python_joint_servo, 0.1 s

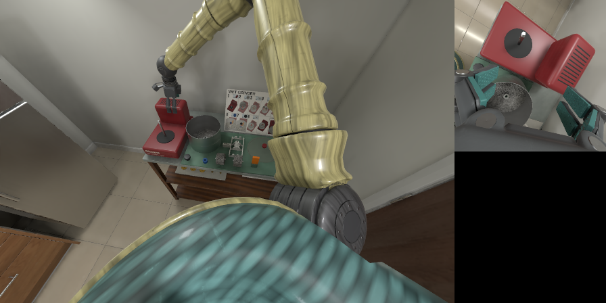R joints 129 27 23 91 125 38 -22, 881 -286 320, 26 3 -96, 79 -58 20, 112. Torso joints 799. Base. Head -39 52. Camera 108 -48 840, 47 -39 -79, -64 -77 0
arm.servo_j([2.254, 0.474, 0.401, 1.588, 2.189, 0.667, -0.379])
arm.gripper.move(0.112)
torso.move(0.799)
base.move(0.000, 0.000, 0.000)
head.move(-0.689, 0.910)

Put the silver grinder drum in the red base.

arm.servo_j([2.230, 0.476, 0.402, 1.556, 2.264, 0.782, -0.464])
